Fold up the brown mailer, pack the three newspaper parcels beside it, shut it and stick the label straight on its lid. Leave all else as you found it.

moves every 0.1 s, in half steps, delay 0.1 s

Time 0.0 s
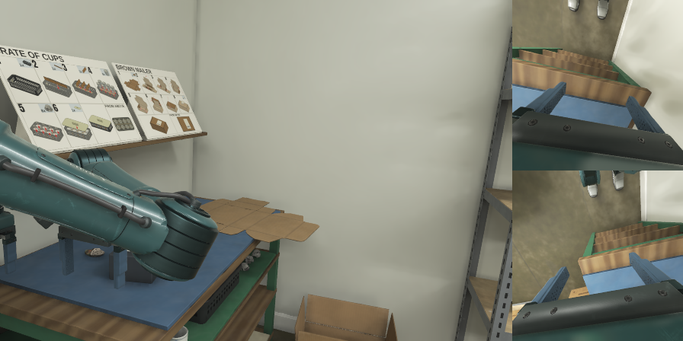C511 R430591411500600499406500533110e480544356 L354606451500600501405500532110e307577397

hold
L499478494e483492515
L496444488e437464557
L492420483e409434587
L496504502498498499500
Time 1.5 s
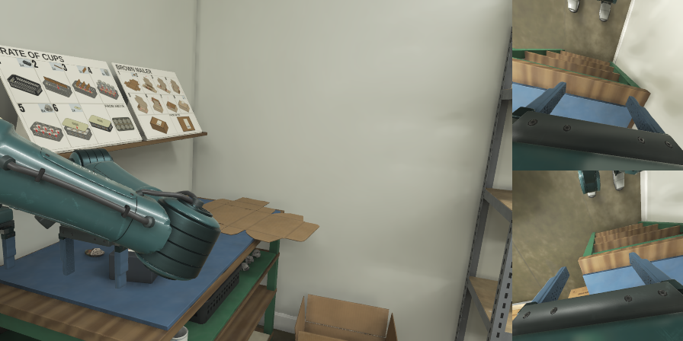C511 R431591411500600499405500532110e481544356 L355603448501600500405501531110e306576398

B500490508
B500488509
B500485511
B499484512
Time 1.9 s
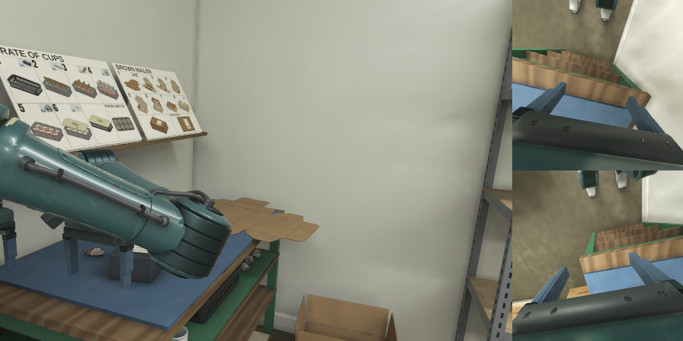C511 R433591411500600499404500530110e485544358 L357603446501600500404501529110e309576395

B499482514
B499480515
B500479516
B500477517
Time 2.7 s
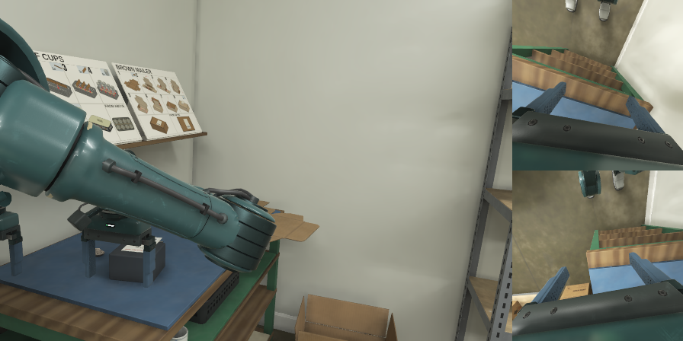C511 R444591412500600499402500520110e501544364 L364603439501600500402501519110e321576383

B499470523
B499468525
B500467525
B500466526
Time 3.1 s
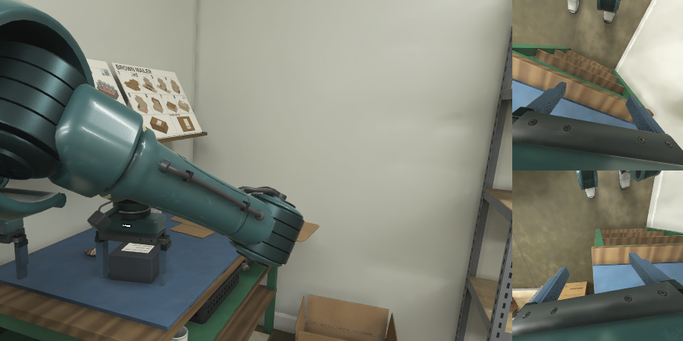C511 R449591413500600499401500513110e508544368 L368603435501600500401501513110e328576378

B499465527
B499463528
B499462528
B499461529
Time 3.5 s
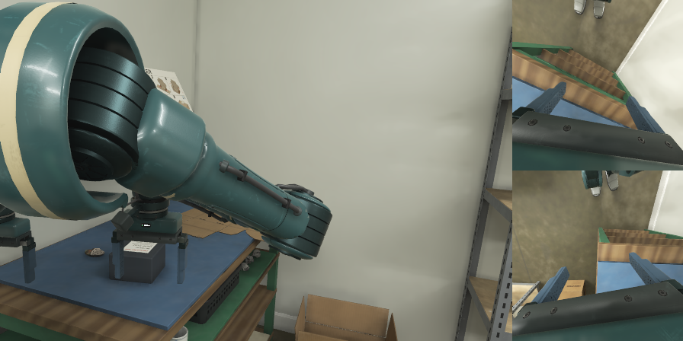C511 R458590415500600499400500504110e522544377 L375602430501600500400501504110e341576368

B499461530
B500460531
B500460531
B499459531
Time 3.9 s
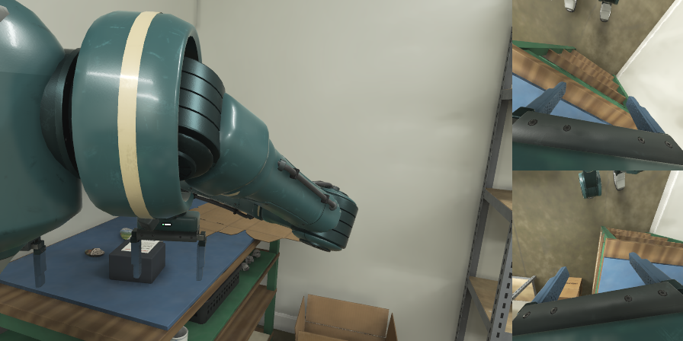C511 R465590417500600499400500496110e530544383 L382602425501600500400501496110e351576362

B499459531
L500500500 B499459532
B500459532
B499458532
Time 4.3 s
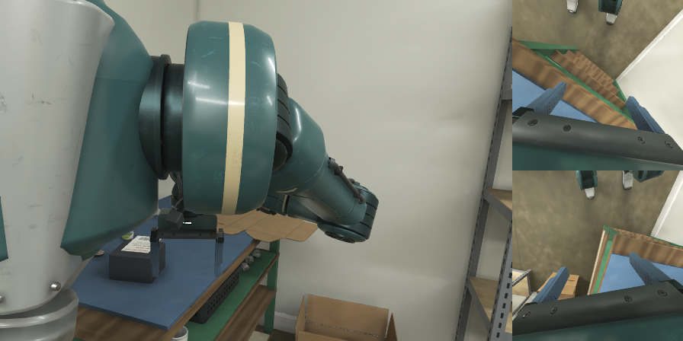C511 R474591421500600499401500487110e542544393 L389603421501600500401501486110e365576356

B499458531
B499458532
B500459532
B500459532
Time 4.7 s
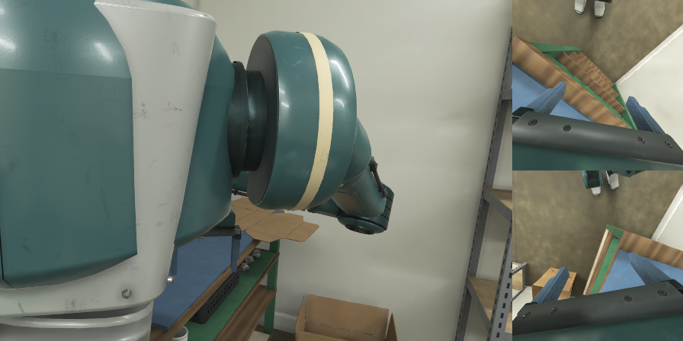C511 R482591426500600499403500478110e552544404 L398603418501600501403501477110e380576350

B499460531
B499459531
B499460530
B499461530
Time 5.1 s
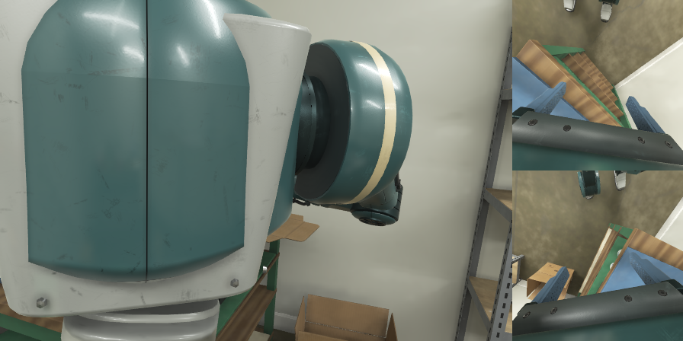C511 R489590431500600500405500469110e561544416 L406603415501600501405501468110e395576346

B499462529
R498500499 B499462528
B500463528
B500464528
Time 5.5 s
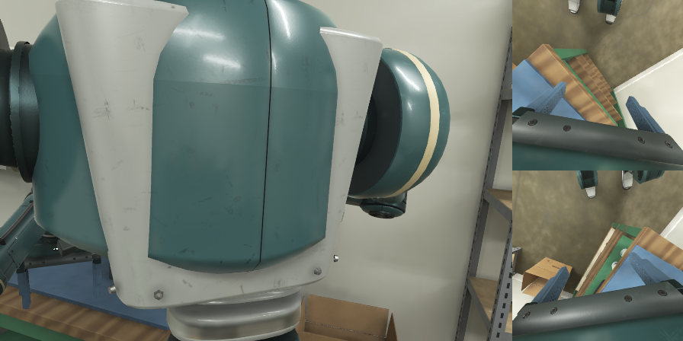C511 R497591437500600500408500460110e571544431 L416603413501600501409501459110e413576343

B499465527
B499466526
B499467525
B499469523
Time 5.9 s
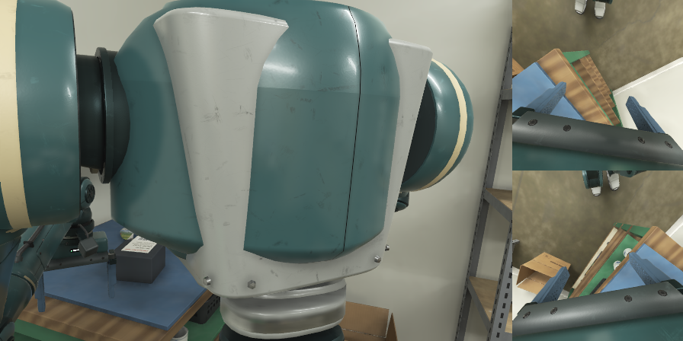C511 R501591442500600500411500454110e575544439 L422602413501600501412501453110e422576343

B499471522
B500472522
B500473521
B499474519
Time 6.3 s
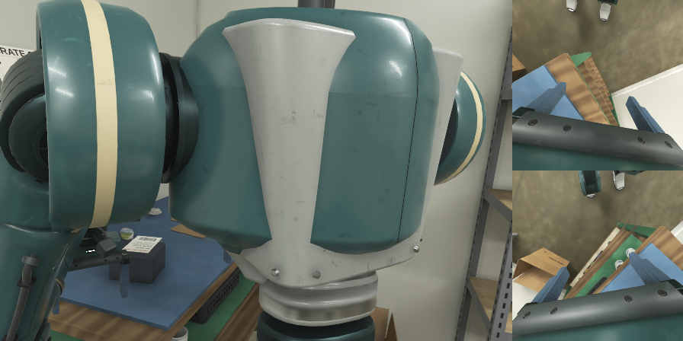C511 R505591447500600500415500448110e579544449 L428603412501600501415501447110e434576342

B499476518
B499478517
B499480516
B499482514
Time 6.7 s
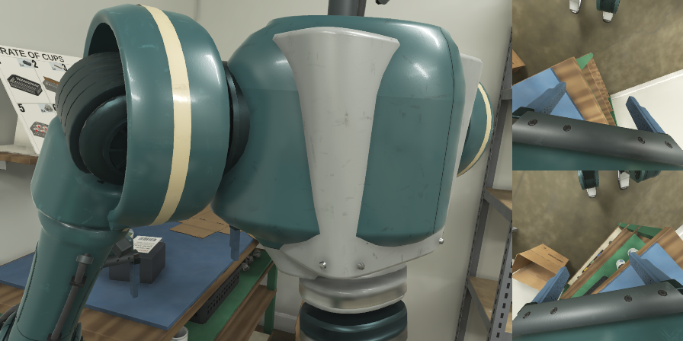C511 R509591451500600500418500443110e582544458 L434603412501600501418501443110e443576343

B500483513
B500484512
B500487510
B499489508
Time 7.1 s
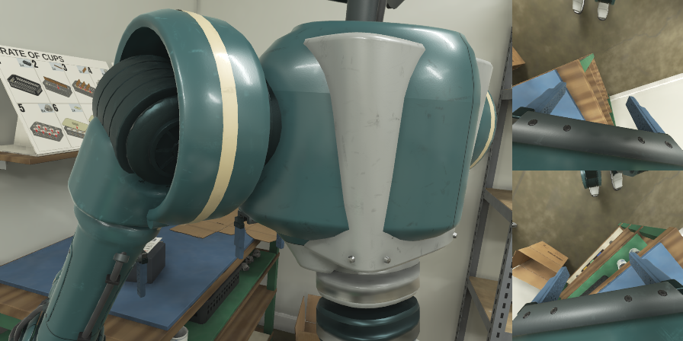C511 R511591454500600500420500440110e584544464 L437603413501600501420501440110e449576344

B499491507
B500493506
B500495504
B500496502
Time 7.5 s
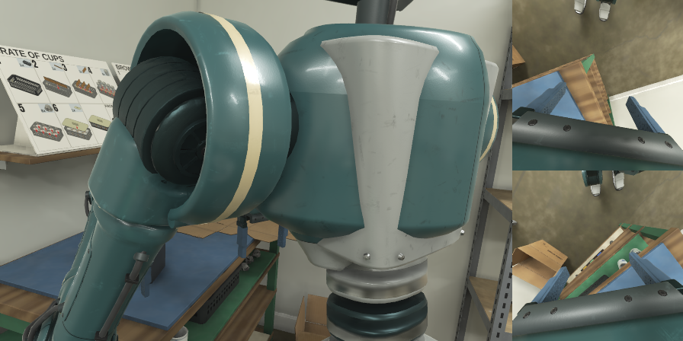C511 R512591455500600500421500439110e585544467 L439603413501600501422501438110e453576344

hold
hold
hold
hold
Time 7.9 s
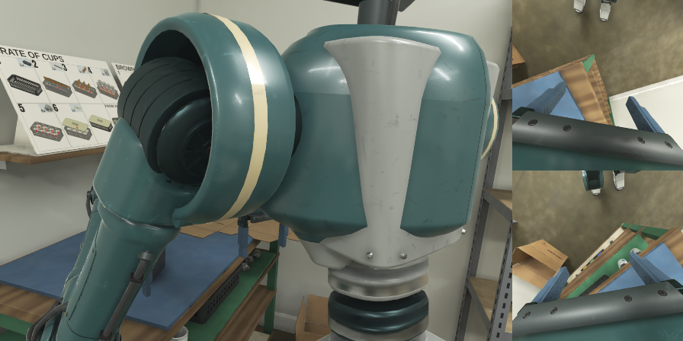C511 R512591456500600500421500439110e585544468 L439603413501600501422501438110e454576344

L499500502
L494500506502500504500
L488498511506498509500
L482496517509498513500
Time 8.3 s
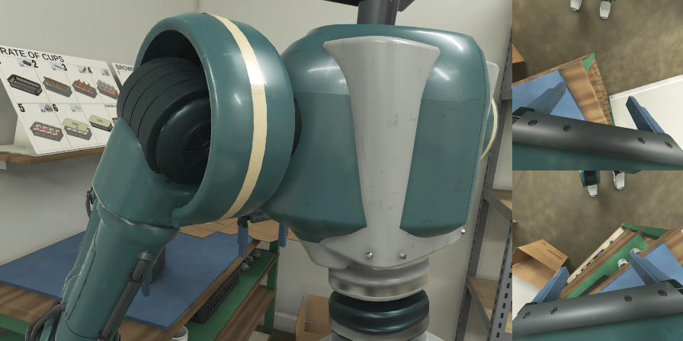C511 R512591456500600500421500439110e585544468 L439603414499600502422501438110e454576344

L477496525512498515500e486494496
L470494533516498520500e480490494
L464490539521498523500e478490493
L460484544523500527500e478490493
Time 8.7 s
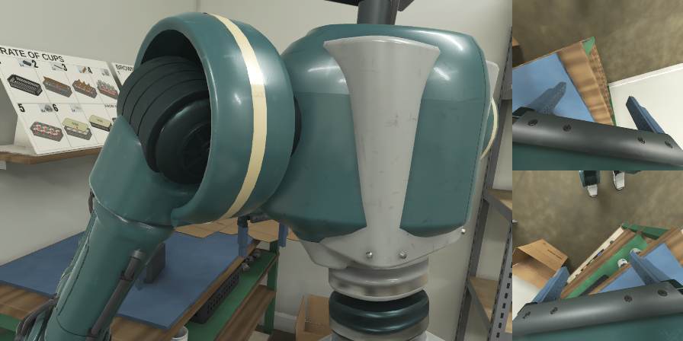C511 R512591456500600500421500439110e585544468 L433601420486598512423497436110e451574344

L457478549527502529500e475488494
L455470556530504531500e472486492
L458464559533506533500e471484489
L460456562537510535500e470482488
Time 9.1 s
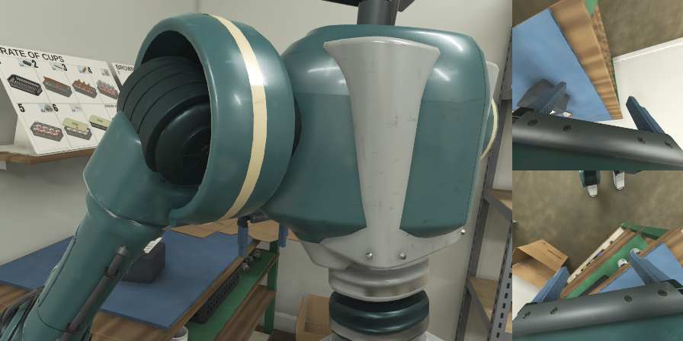C511 R512591456500600500421500439110e585544468 L423595432464587535423493437110e444571342

L466448564539514536500e468480487
L477440566540520537500e466478486
L489434566541526536500e466474483
L504434562540530535500e464472482
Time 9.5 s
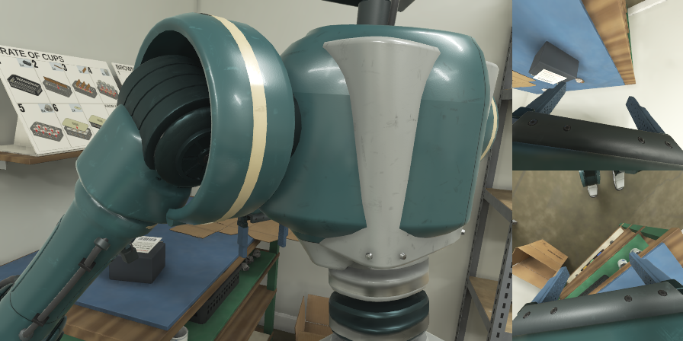C511 R512591456500600500421500439110e585544468 L418583446451561562417488446110e437566339

L521434556540536535500e465472480
L540440549539544532500e465470477
L558448539534550529500e466468476
L575456527529556528500e466466476
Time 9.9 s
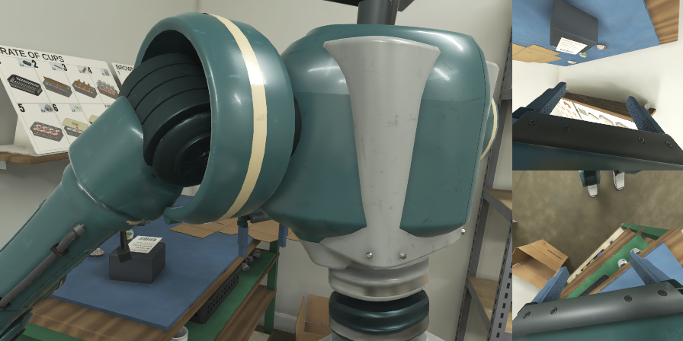C511 R512591456500600500421500439110e585544468 L424571456460533586408481465110e432562336

L590470512524560525500e468464475
L598480496520564525500e468462475
L601480483515568529500e467458477
L598470472514572537500e464450482
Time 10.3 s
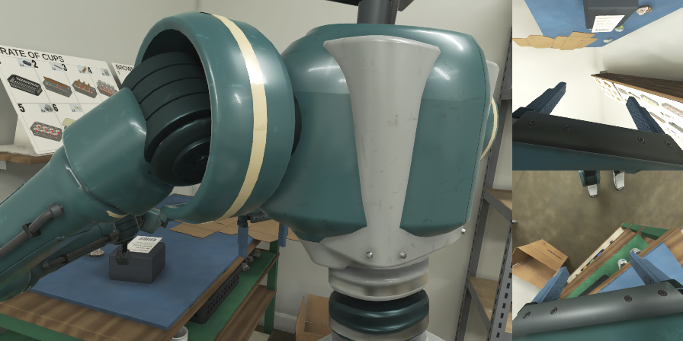C511 R512591456500600500421500439110e585544468 L443565457498513599406465502110e425554331

L591454465517572548500
L582446457518572561500
L570446450517572570500e465430499
L554462442514568575500e469430497
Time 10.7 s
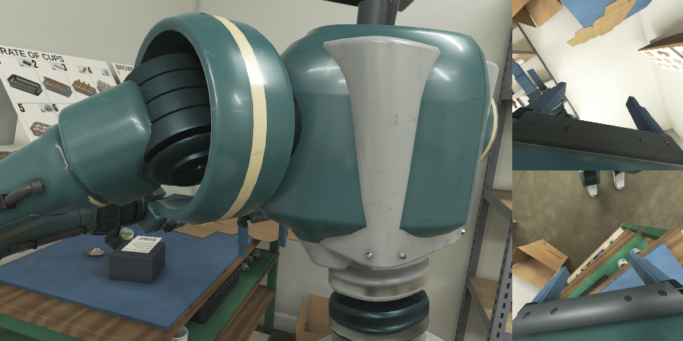C511 R512591456500600500421500439110e585544468 L463554448549513586446427541110e415538329

L536484433506564577500e474432496
L513500428499556573500e479434492
L491514425492550573500e483436489
L466522426488542571500
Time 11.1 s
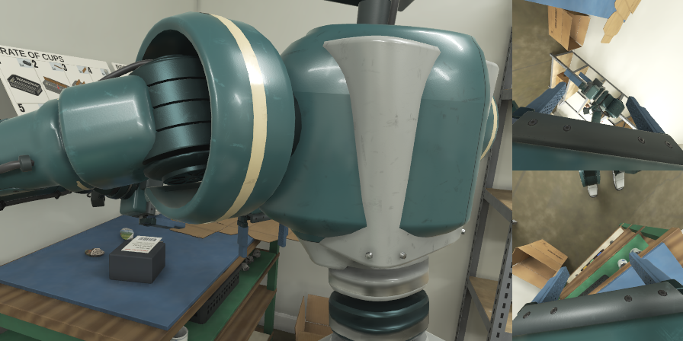C511 R512591456500600500421500439110e585544468 L467554434565541565503414551110e411527327

L445522430485534571500
L430518434483526568500
L418512439481520564500
L412504444480514561500
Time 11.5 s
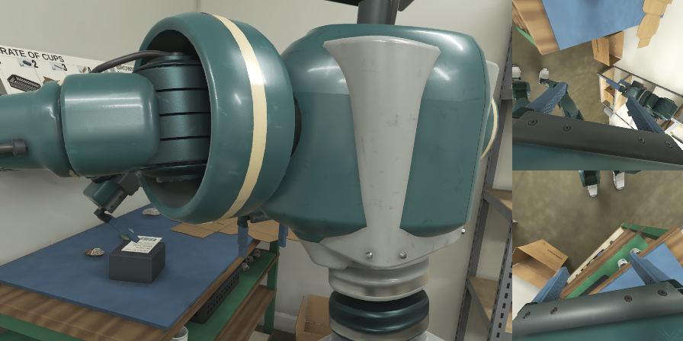C511 R512591456500600500421500439110e585544468 L455559420547576544554435554110e409516323

L410494448481510556500
L412488451482506550500e499462483
L419482456485502545500
L428478461486498541500
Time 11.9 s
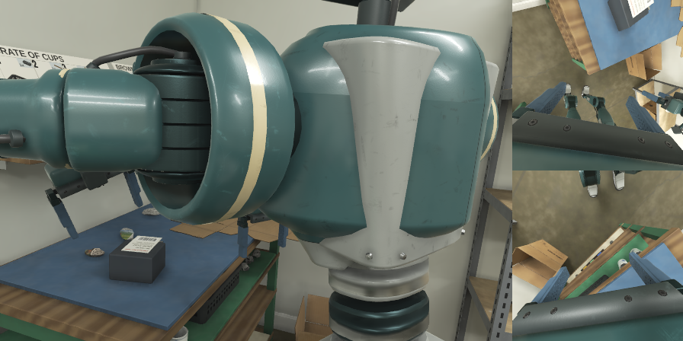C511 R512591456500600500421500439110e585544468 L436558408515594531576469557110e409508319

L435476464487496535500
L447478471489496529500
L458482476492496523500e502484489
L469486482494498517500
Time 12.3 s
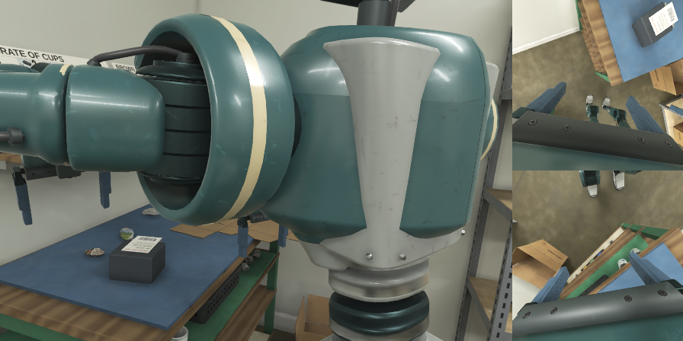C511 R512591456500600500421500439110e585544468 L423553401491597523579493560110e410504316

L480490487496498510500
L490496494
L498498499499500502500
hold
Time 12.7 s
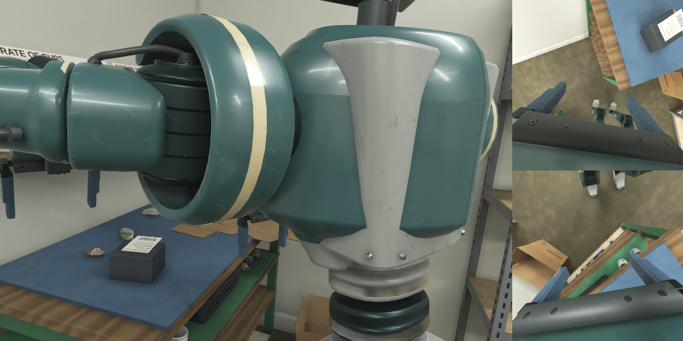C511 R512591456500600500421500439110e585544468 L419551399484597520579500562110e410503315

hold
L500500500
hold
B502498501
B504495501
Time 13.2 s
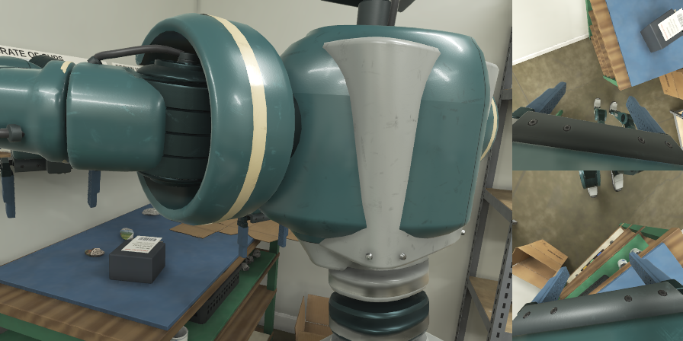C511 R512591456500600500421500439110e585544468 L419551399484597520579500561110e410503315

B506491502
B507488502
B509486503
B511484504
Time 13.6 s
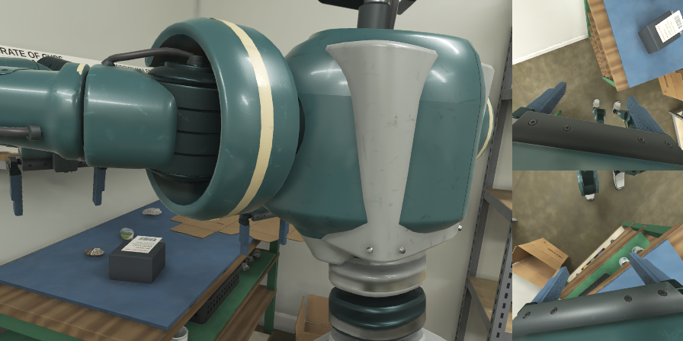C511 R513591460500600500421500438110e586544472 L421551403484597520579500562110e411503318

B513481505
B515478505
B516476506
B518473507
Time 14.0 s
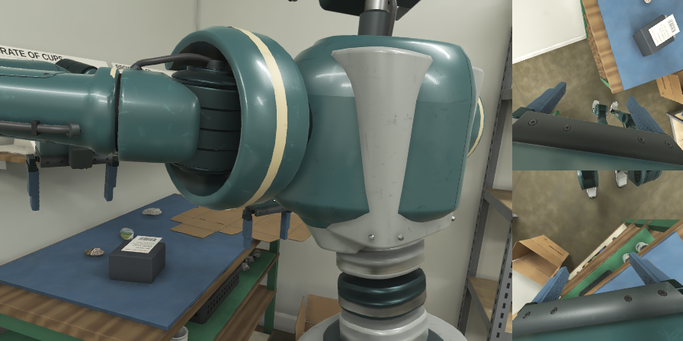C511 R515591469500600500422500437110e587544481 L423551411484597520578500563110e415503325

B520471507
B521469507
B522468507
B523466508
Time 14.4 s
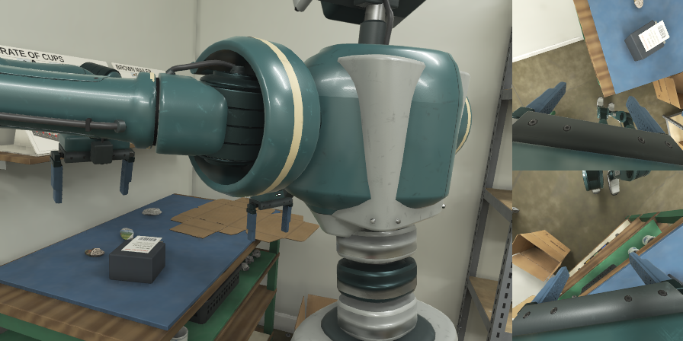C511 R517591485500600500424500435110e590544501 L427551424483597519576500565110e421503340

B525464509
B525463509
B526462509
B526461509
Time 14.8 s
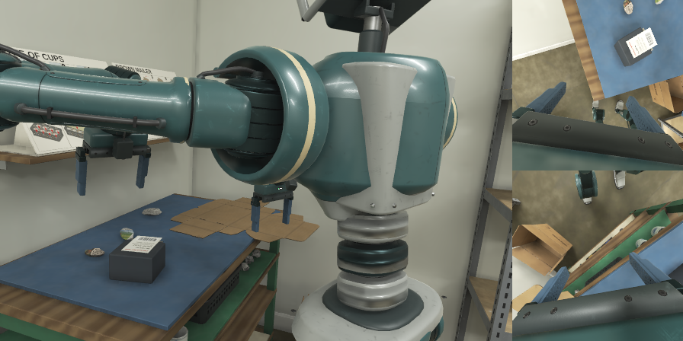C511 R519591500500600500425500433110e591544515 L430551438483597519575500567110e426503351

B528460510
B527460510
B528459510
B527459509
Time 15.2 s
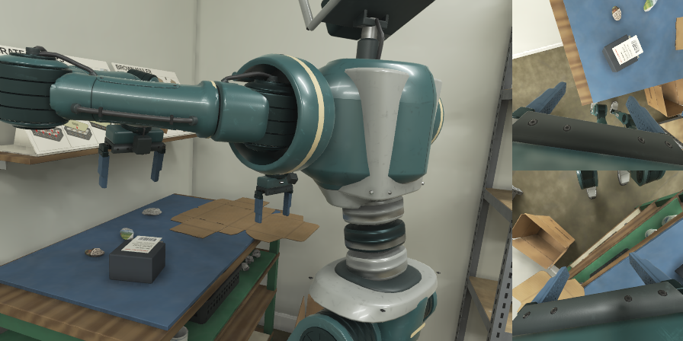C511 R521591519501600500427500431110e593544536 L434551454482597519573500569110e432503368

B528460509
B527460510
B527461510
B526461509
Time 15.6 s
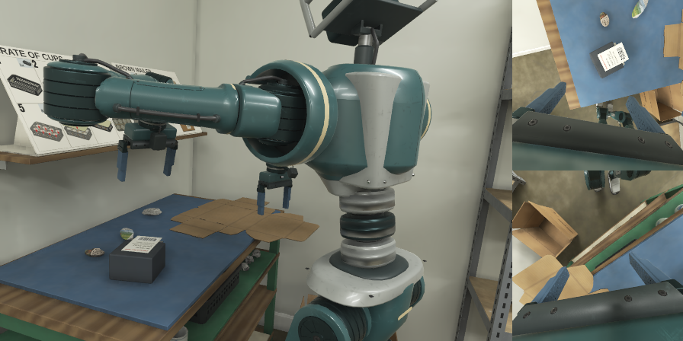C511 R523591539501600500429500429110e594544557 L438551471482597518571500571110e438503384

B525463508
B525464509
B524465509
B523467508
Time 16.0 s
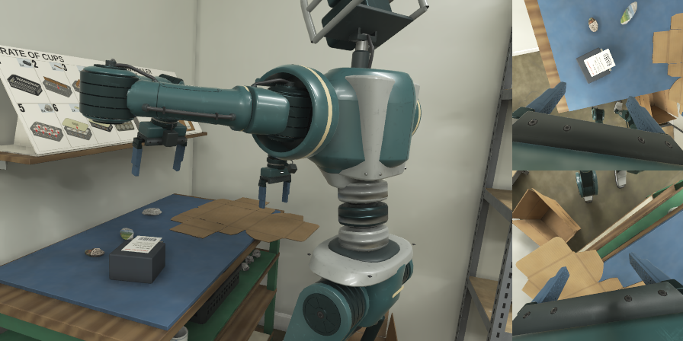C511 R524591556500600500431500427110e594544577 L441551487481597518569500573110e443503400

L500500500 B522468507
B520470507
B518472507
B517475506
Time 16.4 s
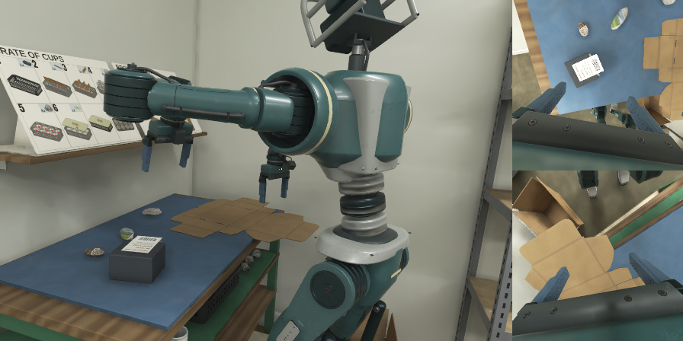C511 R524591573500600500433500426110e594544598 L443551501481597517567500574110e448503417

B516477505
B514479505
B513481505
B511485504
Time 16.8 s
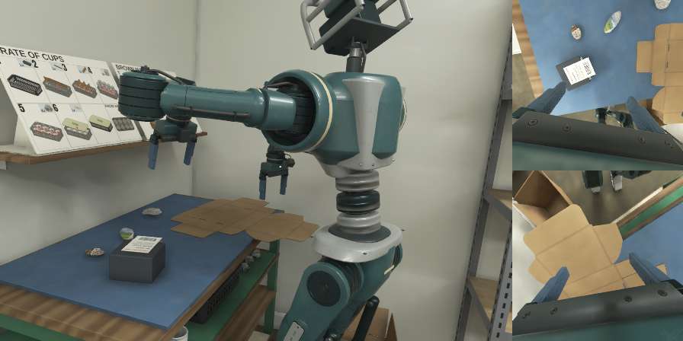C511 R524591582501600500434500425110e594544607 L444551509481597517566500575110e450503424

B508488503
B506491502
B505493501
B503496501
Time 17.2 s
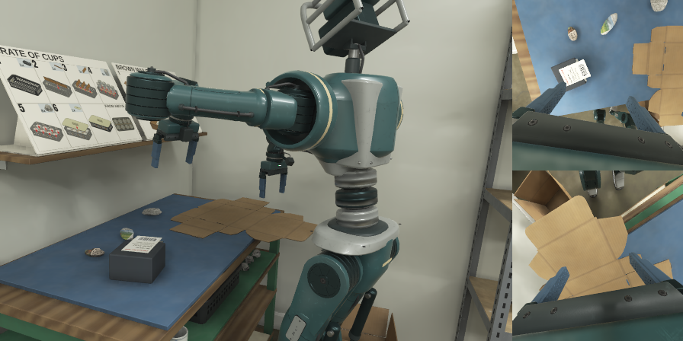C511 R524591588500600500435500424110e594544614 L444551514481597517565500576110e451503430

hold
hold
hold
hold
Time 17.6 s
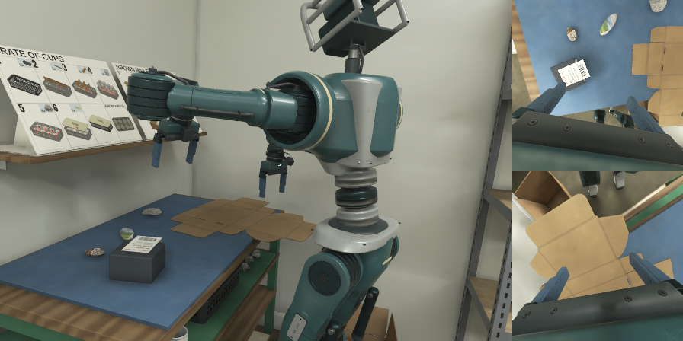C511 R524591588500600500435500424110e593544615 L444551515481597517565500576110e452503431

hold
hold
R489498524498540499500 L516516524500498500488
R479496548496580500500 L528532549500494500476
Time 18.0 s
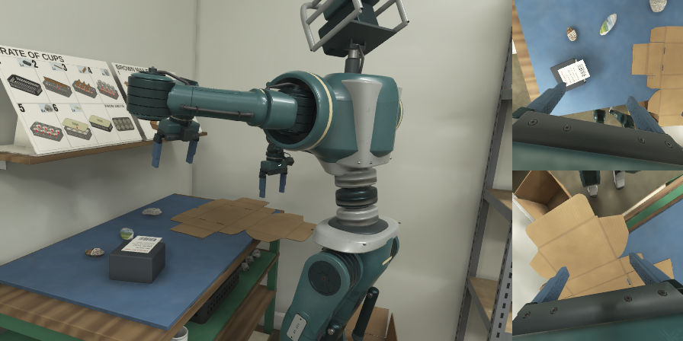C511 R524591589501600500433500426110e593544615 L444551515480597517565500576110e452503431

R476496560494598498500 L536540563500492500500
R477496559494596498497 L534536562500492500475
R475494558496598500500 L535536560500494500500
R474496559496598500500 L535538560500494500481
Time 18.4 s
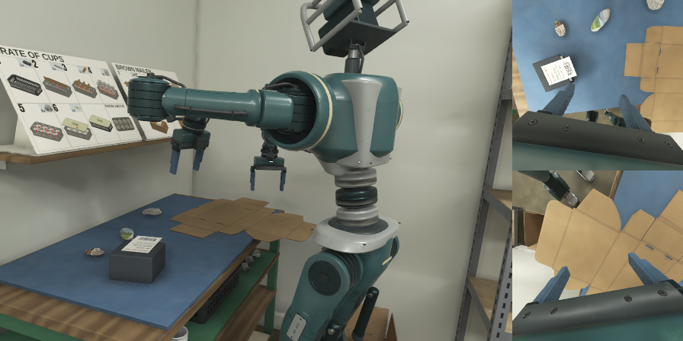C511 R518589603500600495400500496107e592545614 L453560530480597515561500579074e447505448

R474496559494596501500e488510492 L535538560500492500500
R472496558495596504497e488512492 L535536560500492500484
R472496558497596505500e488510492 L535538560502494501500e499512575
R473494561497596505500 L533536559502494501484
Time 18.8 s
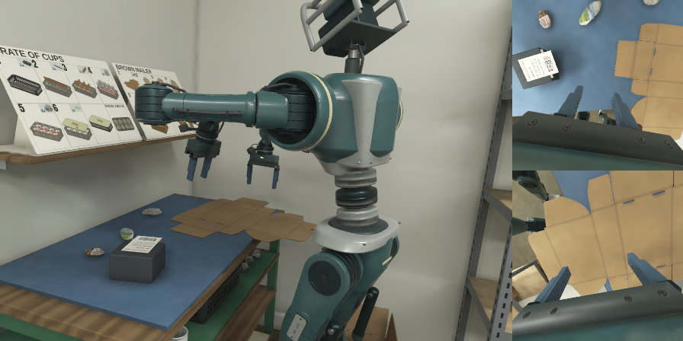C511 R513589616494600494422500563104e589547613 L460569543479597514556500583049e446508465

R473494561497596505500 L535536557500494500500
R474494564497598505500 L535538560500494500484
R473496561497598505500 L535536560502492501500
R475496562500598504497 L535536560502492501484
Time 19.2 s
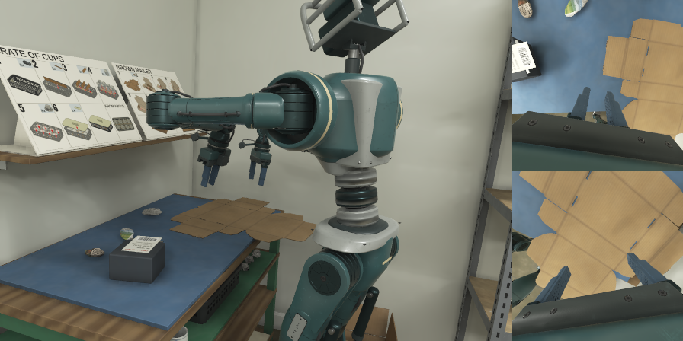C511 R508588627488599497474500596104e586547612 L467575554478597513553500585025e448512477

R475494562501596506500e468504491 L533536559500494500500
R475494565503598507500e461502490 L535538560500494500484
R475496565501596506500 L535538560500494500500
R479494560501590506500 L534534555502494501500
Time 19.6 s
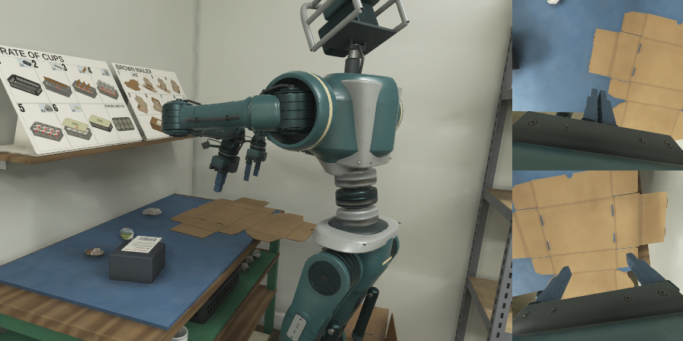C511 R502587642486599508551500586101e577547610 L475584568477597512548501588000e455518495

R486496536502556504500 L521520534503496499500
R494498513502522501500
hold
L498500499500500500500
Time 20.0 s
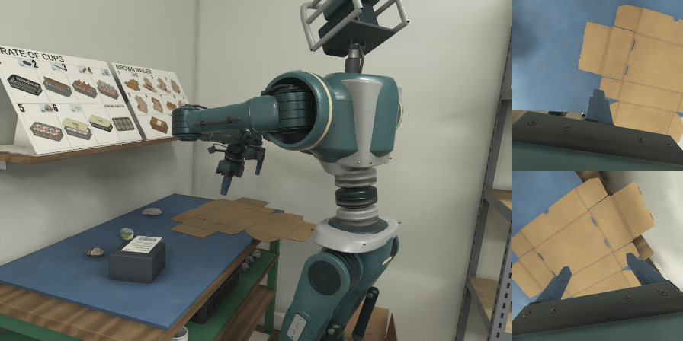C511 R500586647488599512571500570101e574546610 L478587572477597512546500589000e458520500

hold
L500500500
hold
R500508500e500510500 L501508498e499502502
R500522500e500524500 L500522500e499516502
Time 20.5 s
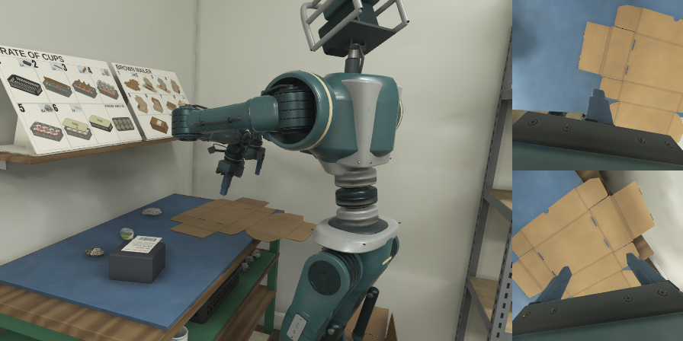C511 R500586647488598512571500570101e574545610 L478587572477597512546500589000e458520500

R500538500e500540500 L500536500e500536500
R500548500e501546498 L499548502e502548501
R500556500e499548497 L500558500e502552501
R500552500e501546498 L500552500e502548501
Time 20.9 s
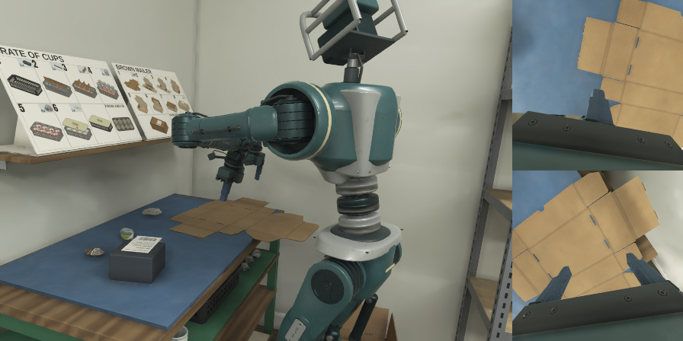C511 R500594647488598512571500570101e574553610 L478594572477597512546500589000e458527500

R500546500e500544500 L500546500e500544500
R500542500e500544500 L500540500e500542500
R500542500e500544500 L500542500e500542500
R500542500e500542500 L500542500e500542500
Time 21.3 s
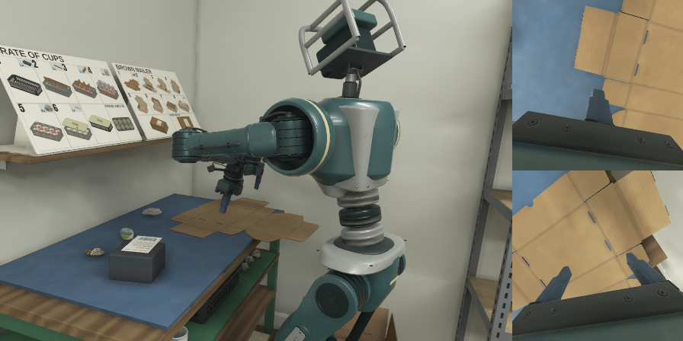C511 R500606647488598512571500570101e574565609 L478606572477597512546500589000e458539500

R500542500e500542500 L500542500e500542500
R500540500e500542500 L500538500e500540500
R500530500e501538503 L500530500e498536499
R500514500e501524503 L500516500e498522499
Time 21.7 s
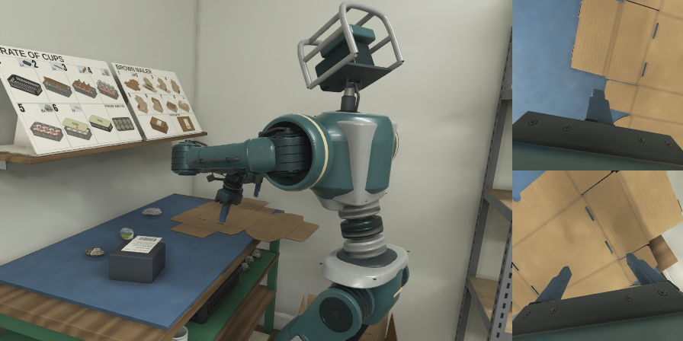C511 R500614647488598512571500570101e574574610 L478615572477597512546500589000e458548500

hold
R500498500
hold
hold
